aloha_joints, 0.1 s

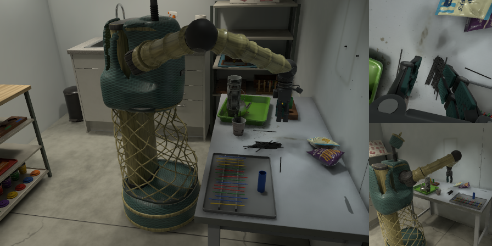R joints 116 32 52 100 -70 -64 43, 767 -126 146, 1 1 -100, 22 -98 0, 46. Torso joints 592. Base. Camera 874 -1502 778, -37 82 -45, 92 39 -4
[2.033, 0.553, 0.899, 1.740, -1.222, -1.114, 0.754, 0.41, 0.592, 0.000, 0.000, 0.000]

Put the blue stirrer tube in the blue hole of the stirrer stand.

[2.054, 0.636, 0.868, 1.755, -1.235, -1.128, 0.688, 0.41, 0.591, 0.000, 0.000, 0.000]
